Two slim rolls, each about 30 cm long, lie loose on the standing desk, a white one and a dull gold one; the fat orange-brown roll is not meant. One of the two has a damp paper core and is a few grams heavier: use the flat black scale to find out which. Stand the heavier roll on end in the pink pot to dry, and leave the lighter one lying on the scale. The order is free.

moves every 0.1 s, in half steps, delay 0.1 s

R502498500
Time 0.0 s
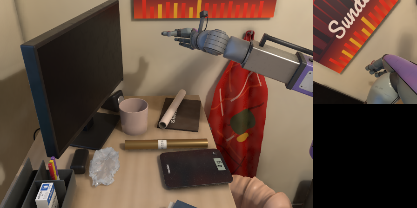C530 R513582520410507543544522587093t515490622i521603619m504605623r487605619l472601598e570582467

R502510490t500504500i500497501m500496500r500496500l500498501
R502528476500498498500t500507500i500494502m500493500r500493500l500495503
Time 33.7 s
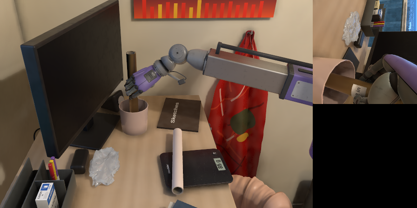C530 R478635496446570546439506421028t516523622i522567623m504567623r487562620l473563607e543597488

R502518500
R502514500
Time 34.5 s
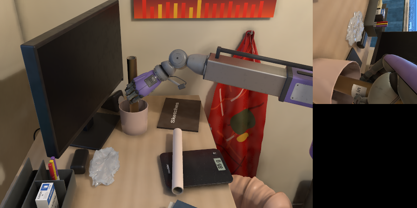C530 R478639496446570546439506421029t515523622i521567623m504567623r487562619l473563607e544601488

Rt500499500i500501500m500501500r500501500
Rl500501500
Ri500501500m500501500r500502500l500502500
Rt500499500i500501500m500501500r500502500
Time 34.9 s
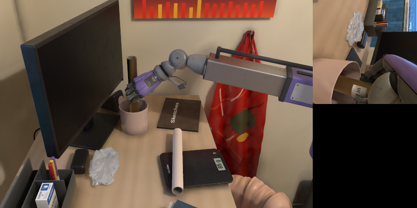C530 R478639496446570546439506421032t515521622i522568623m504568623r487562620l473563607e543601488

Rt500497500i500503500m500503500r500503500l500504500
Rt500494500i500507500m500508500r500508500l500509500
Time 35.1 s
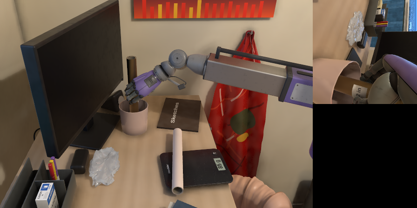C530 R478639496446570546439506421033t515521622i522569623m504569623r487564620l473564607e543601488

Rt500493500i500510500m500511500r500513500l500513500
Rt500492500i500512500m500512500r501512500l500514499
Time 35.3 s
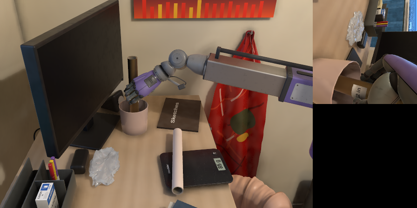C530 R478639496446570546439506421040t515518622i522573623m504573623r487568620l473570607e543601488

Ri500509500m500509500r500513500l500511499
Rr500509500l500509498
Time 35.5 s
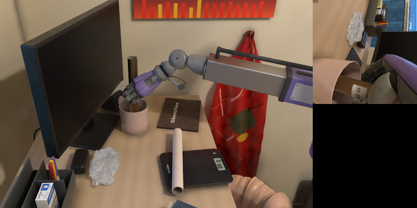C530 R478639496446570546439506421052t515513622i522580623m504581623r488577620l473579607e543601488

Ri499502500
hold
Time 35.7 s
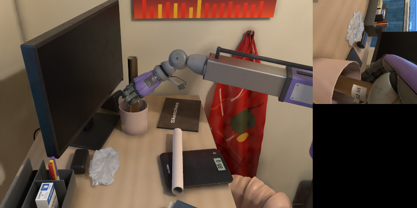C530 R478639496446570546439506421057t515511622i522584623m504584623r487583620l473584606e543601488

R505498497
R517494488
